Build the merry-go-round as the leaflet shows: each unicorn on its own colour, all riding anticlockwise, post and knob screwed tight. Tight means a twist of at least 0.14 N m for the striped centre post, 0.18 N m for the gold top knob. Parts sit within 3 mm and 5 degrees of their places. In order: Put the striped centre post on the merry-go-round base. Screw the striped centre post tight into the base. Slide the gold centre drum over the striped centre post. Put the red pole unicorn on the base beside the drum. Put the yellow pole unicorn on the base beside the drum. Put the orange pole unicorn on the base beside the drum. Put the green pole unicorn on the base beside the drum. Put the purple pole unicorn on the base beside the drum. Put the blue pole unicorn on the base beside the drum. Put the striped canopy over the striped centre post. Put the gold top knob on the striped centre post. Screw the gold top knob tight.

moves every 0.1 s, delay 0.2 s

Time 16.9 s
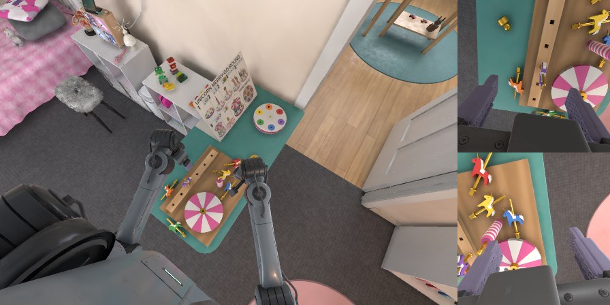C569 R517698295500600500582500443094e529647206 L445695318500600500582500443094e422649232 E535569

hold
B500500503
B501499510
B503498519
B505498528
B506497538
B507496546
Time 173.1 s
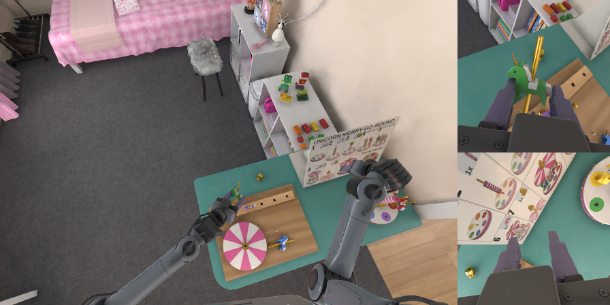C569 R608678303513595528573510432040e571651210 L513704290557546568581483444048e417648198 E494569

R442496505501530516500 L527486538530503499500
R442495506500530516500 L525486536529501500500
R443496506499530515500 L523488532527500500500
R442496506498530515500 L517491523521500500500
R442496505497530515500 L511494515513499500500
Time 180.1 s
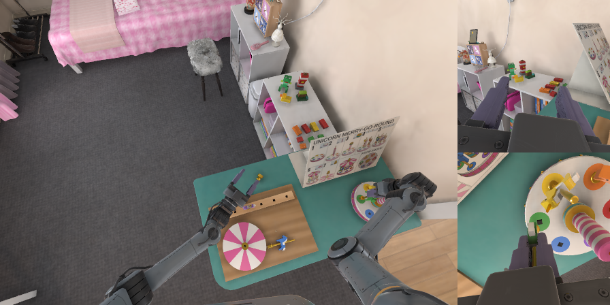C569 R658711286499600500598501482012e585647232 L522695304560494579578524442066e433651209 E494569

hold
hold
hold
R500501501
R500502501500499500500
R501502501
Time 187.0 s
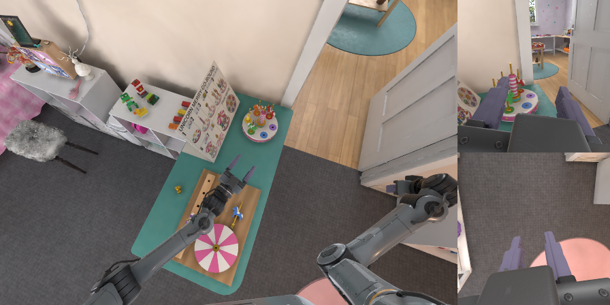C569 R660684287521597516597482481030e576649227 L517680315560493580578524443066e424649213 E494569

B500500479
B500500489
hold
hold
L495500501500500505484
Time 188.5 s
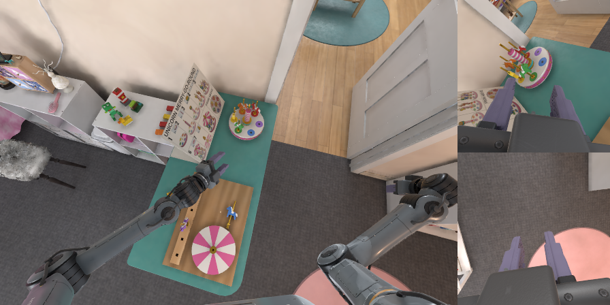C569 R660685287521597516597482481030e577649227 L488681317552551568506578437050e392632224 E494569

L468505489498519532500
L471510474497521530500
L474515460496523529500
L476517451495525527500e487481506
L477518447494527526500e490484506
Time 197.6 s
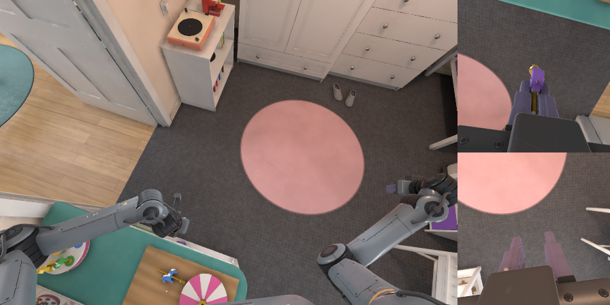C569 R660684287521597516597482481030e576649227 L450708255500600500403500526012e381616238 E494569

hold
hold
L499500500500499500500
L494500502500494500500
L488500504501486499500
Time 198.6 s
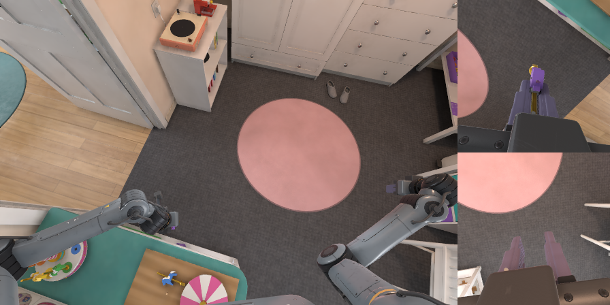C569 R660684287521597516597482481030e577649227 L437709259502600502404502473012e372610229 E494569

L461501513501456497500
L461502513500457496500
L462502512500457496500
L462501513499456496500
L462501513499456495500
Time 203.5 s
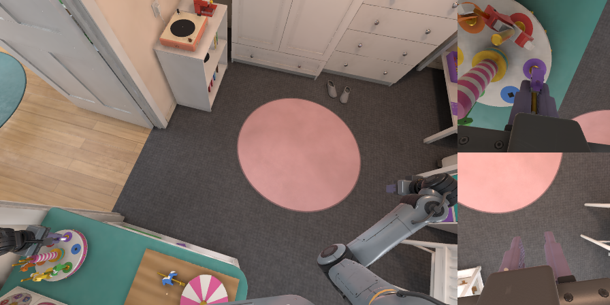C569 R660684287521597516597482481030e577649227 L318717239500600500521500598012e361596206 E494569

L500500500
hold
hold
hold
hold
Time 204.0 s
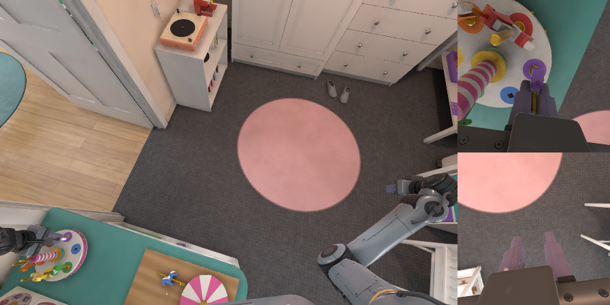C569 R660684287521597516597482481030e577649227 L318717239500600500521500598012e361596205 E494569

hold
L500500501500501499518
hold
L501500501500500500500
hold
L500500500
hold
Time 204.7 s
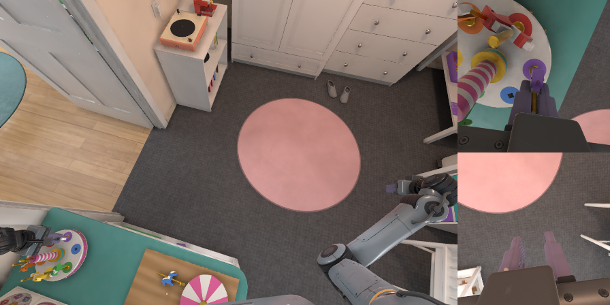C569 R660684287521597516597482481030e577649227 L319717240500600500522500598030e361596206 E494569

L500496500
L500489500
L500478500
L502467500501500501500
L510466501501500502500
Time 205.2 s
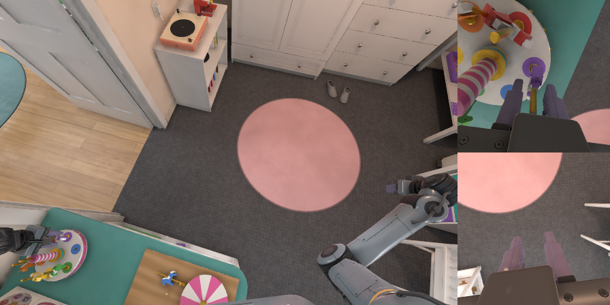C569 R660684287521597516597482481030e577649227 L319712240500600500522500598030e359591204 E494569

L521473502501500503500
L531485504502500504500
L536494504502500505500
L533499503502500504500
L523500503502500503500
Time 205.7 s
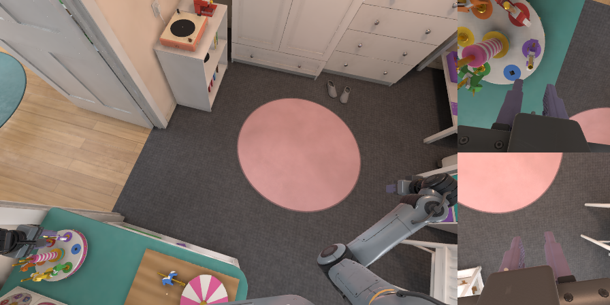C569 R660684287521597516597482481030e577649227 L329700241494600502522499598030e356571199 E494569

L512500502501500502500
hold
L501500500
hold
hold
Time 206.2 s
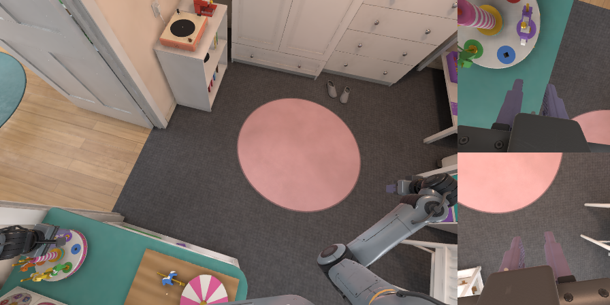C569 R660684287521597516597482481030e577649227 L337700242489599504522498598030e356568199 E494569

L501501501
L505502504501502499500
L513505509502504497500
L522509514502506494500
L532512521503509492500
L540513526505511491500
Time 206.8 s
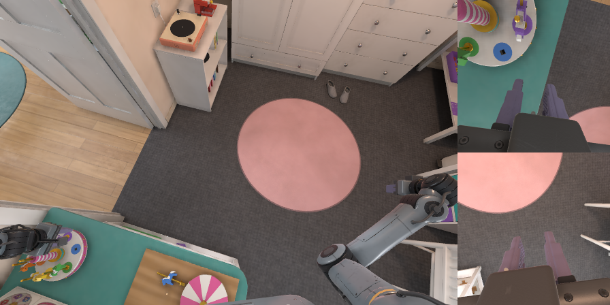C569 R660684287521597516597482481030e577649227 L341702245493600506526496597030e356571199 E494569

L549513530507513489500
L556513534509515487500e505530499
L561511536511516487500e507535497
L564510535512515488500e510538496
L567507537515514489500e512539496
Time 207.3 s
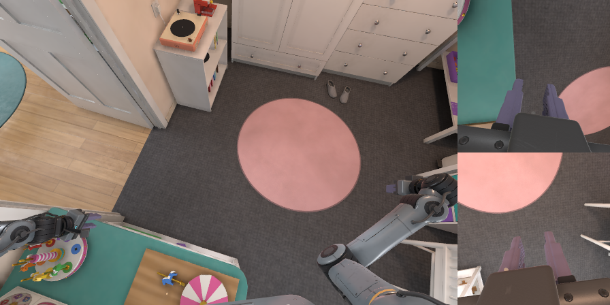C569 R660684287521597516597482481030e577650227 L367709261516597518545477586030e358587199 E494569

L568503537517514490500e515540494
L567499536518512492500e519542492
L564498535517508495500e523542490
L561501531516503499500e528544489
L558501527513498503500e532543487
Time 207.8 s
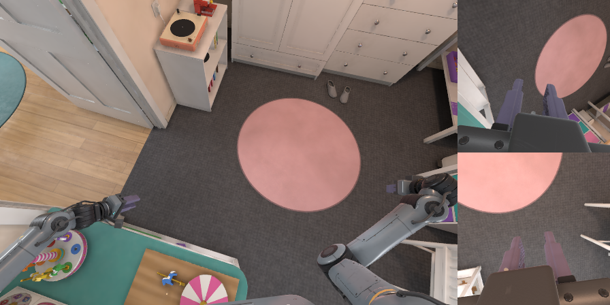C569 R660684287521597516597482481030e577649227 L404711282539584538558445561030e368609195 E494569

L555498523510493505500e535541487
L550494521508491505500e538538486
L544490517505489505500e541535486
L538486513503488504500e543531486
L533484508500488503500e544528486
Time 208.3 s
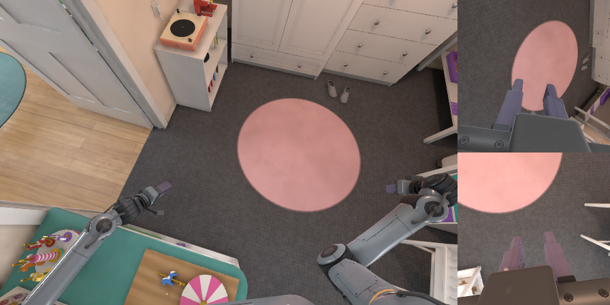C569 R660684287521597516597482481030e577649227 L433709295530577557557438554030e388631189 E494569

L527484503497487502500e545524487
L522484500495487501500e545520488
L519485496494488500500e543516489
L517486493493489500500e541513490
L515487490492491499500e538510492
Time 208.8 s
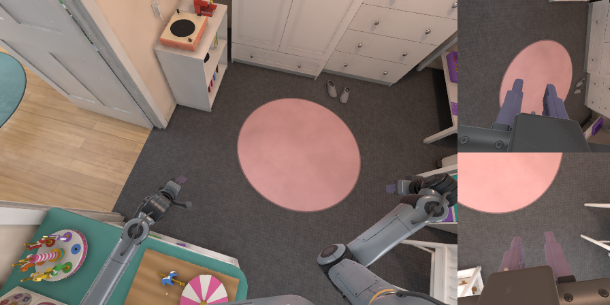C569 R660684287521597516597482481030e577649227 L450700298511581558544444570030e412643182 E494569

L513488489492492497500e535507493
L510490489492493497500e531504495
L509491489492494497500e526503497
L509493490493495497500e521502497
L507494492495496497500e517501498
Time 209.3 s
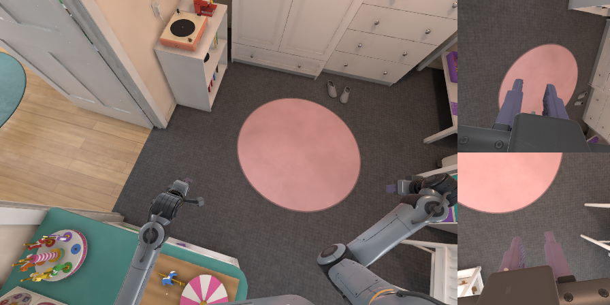C569 R660684287521597516597482481030e577649227 L456694292508588547531453582030e431647178 E494569

L505496494496498498500e512500499
L502498497498499499500e506500500
Le502500500
hold
L500499500
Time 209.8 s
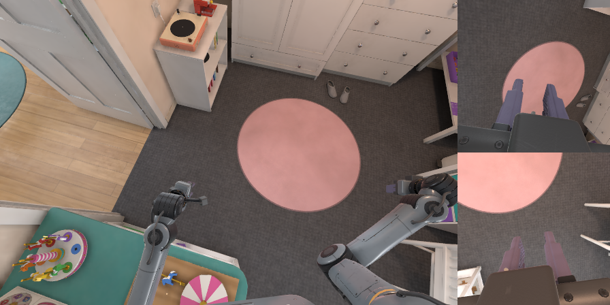C569 R660684287521597516597482481030e577649227 L459692289509591541525458587030e437647177 E494569

hold
L500500500
hold
B500500501
B500500504
B500500509
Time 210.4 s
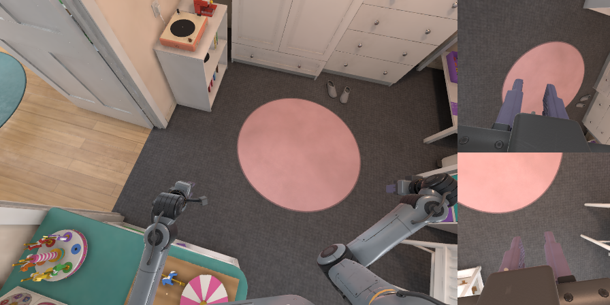C569 R660684287521597516597482481030e577649227 L459692289509591541525458587030e436647177 E494569

B500500515
B500500521
B500500527
B500500532
B500500537
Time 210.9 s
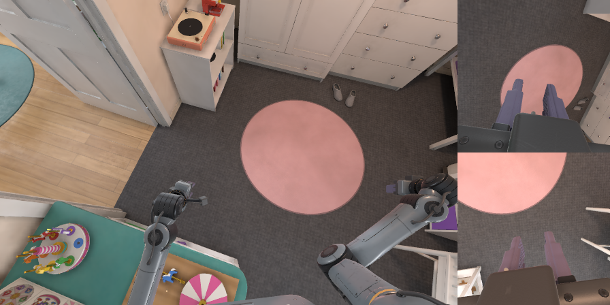C569 R660684287521597516597482481030e577649227 L459692289509591541525458587030e436647177 E494569

B500500541
B500500546
B500500551
B500500556
B500500560
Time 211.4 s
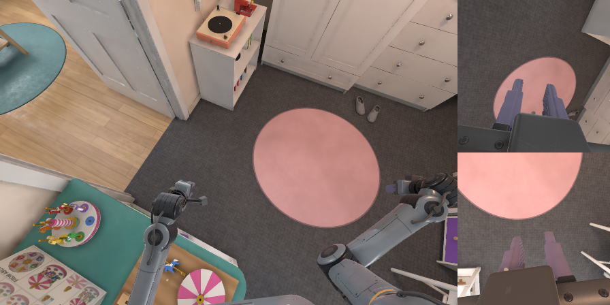C569 R660684287521597516597482481030e576649228 L459692289509591541525458587030e437647176 E494569

B500500564
B500500567
B500500570
B500500573
B500500576
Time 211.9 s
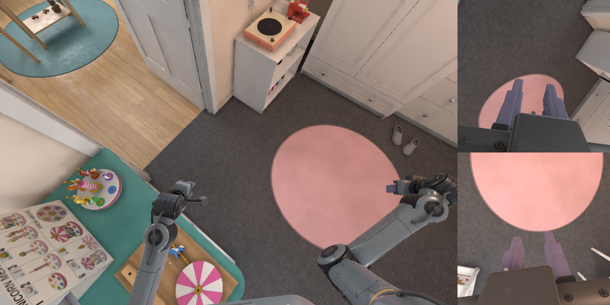C569 R660684287521597516597482481030e577649227 L459692289509591541525458587030e437647177 E494569

B500500579
B500500581
B500500582
B500500583
B500500584
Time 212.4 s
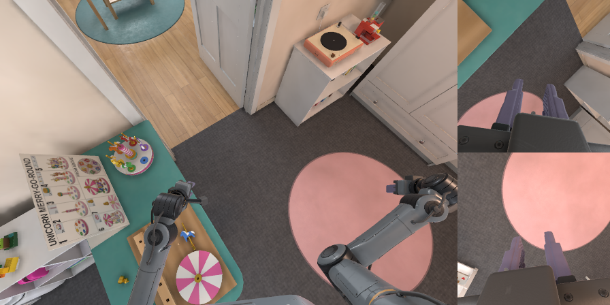C569 R660684287521597515597482481030e577649227 L459692289509591541525458587030e437647177 E494569

B500500585
B500500585
B500500585
B500500584
B500500583
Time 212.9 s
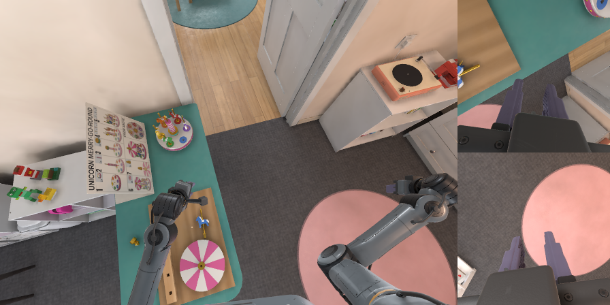C569 R660684287521597515597482481030e576649229 L459692289509591541525458587030e438647175 E494569

B500500581
B500500580
B500500578
B500500575
B500500572
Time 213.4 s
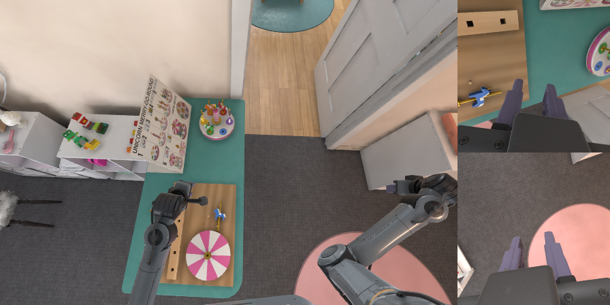C569 R660684287521597515597482481030e577649227 L459692289509591541525458587030e437647177 E494569

B500500570
B500500566
B500500562
B500500558
B500500554
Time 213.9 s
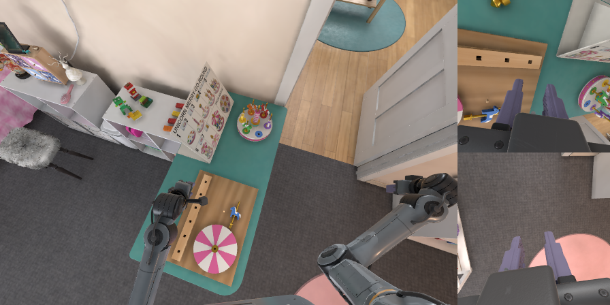C569 R660684287521597515597482481030e576649229 L459692289509591541525458587030e437647176 E494569

B500500550
B500500546
B500500540
B500500535
B500500530
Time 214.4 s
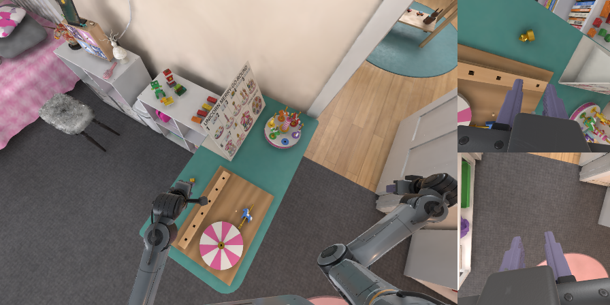C569 R660684287521597515597482481030e576649228 L459692289509591541525458587030e437647176 E494569

B500500524
B500500519
B500500514
B500500508
hold
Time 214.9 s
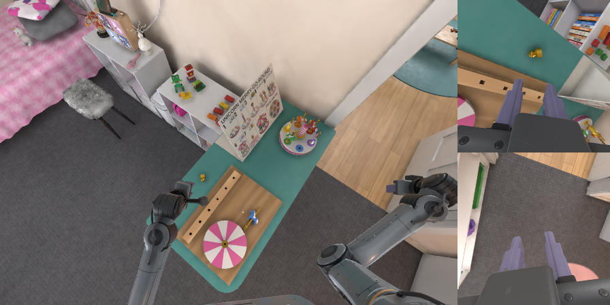C569 R660684287521597516597482481030e577649227 L459692289509591541525458587030e437647177 E494569

hold
hold
R500503500e500503500 L500503500e500503500
R500510500e500510500 L500510500e500510500
R500518500e500517500 L500518500e500517500
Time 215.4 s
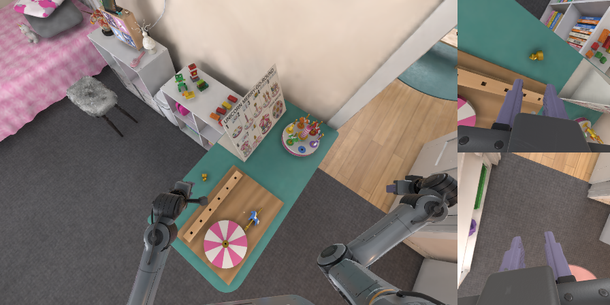C569 R660684287521597516597482481030e577650227 L459692289509591541525458587030e436647177 E494569

R500524500e500521499 L500524500e501520500
R500526500e500521499 L500525500e501521499
R500522500e500521499 L500522500e500520499
R500519500e500520500 L500520500e500520500
R500518500e500520500 L500519500e500520500
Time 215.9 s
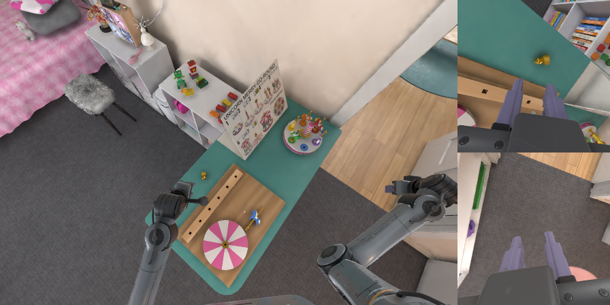C569 R660686287521597516597482481030e576651227 L459693289509591541525458587030e437648177 E494569

R500515500e501520501 L500515500e499520500
R500507500e501513501 L500507500e499513500
Re501504501 Le500504500
hold
hold
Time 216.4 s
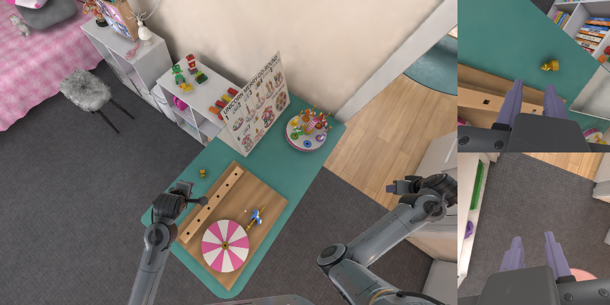C569 R660684287521597516597482481030e577649227 L459691289509591541525458587030e437647177 E494569

hold
L508500497499505502540
L520499494498511505500
L534499490497519509500
L546499485496526512500
